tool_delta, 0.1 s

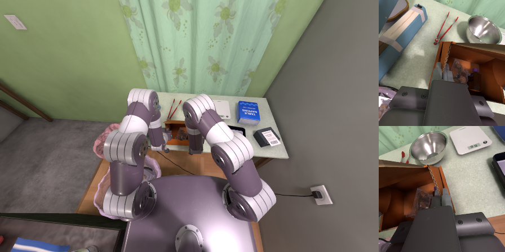R 51 722 452, 7 61 79, 98 8 -16, 6. L -152 723 467, 3 62 78, 100 -8 2, 7. Base. Head 0 55. Camera 1572, 0 82 57, 100 0 0

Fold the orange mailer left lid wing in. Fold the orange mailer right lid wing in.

R500499499500500500501 L498500501500499500499 B500500500 E501499
